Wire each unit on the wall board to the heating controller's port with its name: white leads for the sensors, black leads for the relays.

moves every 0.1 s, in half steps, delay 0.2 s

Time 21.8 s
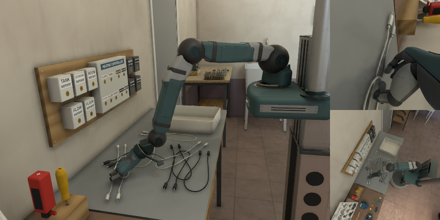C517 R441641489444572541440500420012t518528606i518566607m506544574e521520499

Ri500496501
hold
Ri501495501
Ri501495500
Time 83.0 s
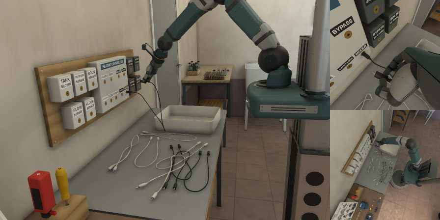C517 R468562594446577466502541591002t518534606i518557608m507545563e561465543

R495470602493526501500
R468484575493516501500
R445496547
R444502524499502501500
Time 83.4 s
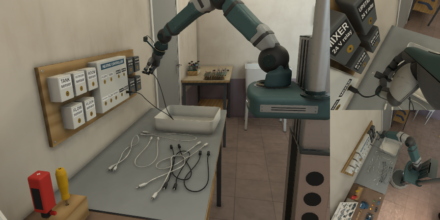C517 R468555618438574474521547586002t518534606i518557608m507545563e560470552

R458502514
R478500506
hold
hold
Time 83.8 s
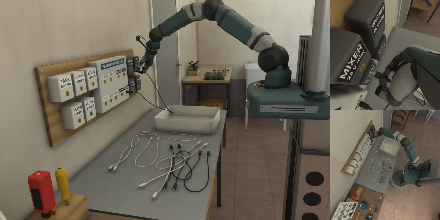C517 R457554625437574474523549584002t518534606i518557608m507545563e552481558

hold
hold
hold
hold
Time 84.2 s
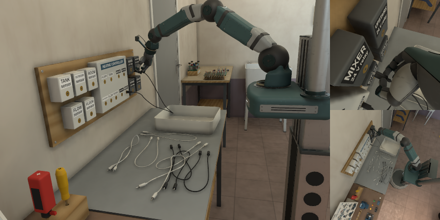C517 R457554625437573474523549584002t518534606i518557608m507545563e552481558

hold
R500498500
R494496503497498494500
R488494505495496491500
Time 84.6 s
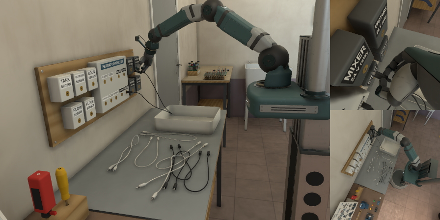C517 R457554625437573474523549584002t518534606i518557608m507545563e552481558

R486496505
R487496504
R491496502
R491496502500502503500
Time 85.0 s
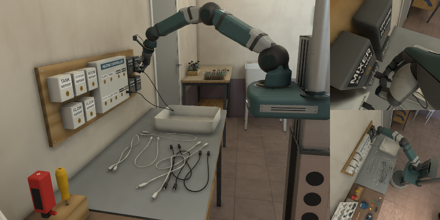C517 R455554626441575471524550583002t518534606i518557608m507545563e550485559

R494496503501508510500
R497492503505514520500
R500490500506518524500
R500492500505518523500
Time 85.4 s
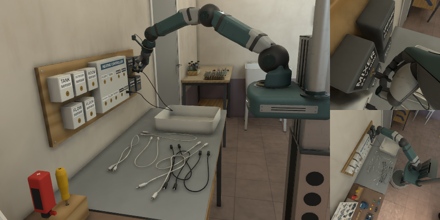C517 R453553626436572475525551583002t518534606i518557608m507545563e550483558

R499496501501506507500
R499498501498494491500
hold
R499500501499498496500
